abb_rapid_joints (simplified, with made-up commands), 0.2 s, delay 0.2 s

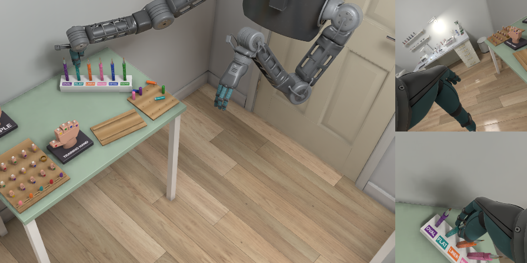R joints 42 36 3 46 -7 -102 102, 499 -686 891, 7 6 -100, -68 -73 -9, 2, tips 10 38 123, 25 57 125, 5 53 123, -10 43 56. L joints 25 -9 -37 120 -16 -115 29, 460 -3 1068, 0 0 -100, -100 0 0, 96, tips 15 12 123, 21 -106 124, 4 -106 125, -13 -107 122. Torso joints 397. Base. Camera 1612 474 2301, -58 -29 -76, -52 85 7
T_ROB_R: MoveAbsJ [41.7,36.4,3.4,45.6,-7.2,-101.5,101.9], v10, fine, tool0;
T_ROB_R: g_MoveTo 2.2;
T_ROB_R: Set_thumb [9.6,38.1,123.0];
T_ROB_R: Set_index [24.8,57.2,125.2];
T_ROB_R: Set_middle [4.9,53.4,122.8];
T_ROB_R: Set_ring [-10.0,42.8,55.5];
T_ROB_L: MoveAbsJ [25.3,-9.2,-36.8,119.6,-15.7,-114.7,28.6], v10, fine, tool0;
T_ROB_L: g_MoveTo 96.0;
T_ROB_L: Set_thumb [15.0,12.0,123.1];
T_ROB_L: Set_index [21.1,-105.7,124.2];
T_ROB_L: Set_middle [4.0,-106.2,125.3];
T_ROB_L: Set_ring [-12.6,-106.9,121.5];
Set_torso [397.4];
Set_base [0.0,0.0,0.0];

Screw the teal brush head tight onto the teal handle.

T_ROB_R: MoveAbsJ [42.1,36.9,3.6,47.7,-7.3,-104.0,101.2], v80, fine, tool0;
T_ROB_R: g_MoveTo 11.6;
T_ROB_R: Set_thumb [9.4,33.1,123.0];
T_ROB_R: Set_index [24.8,62.2,125.2];
T_ROB_R: Set_middle [4.9,58.4,122.8];
T_ROB_R: Set_ring [-10.0,42.7,55.8];
Set_base [0.0,0.2,0.0];
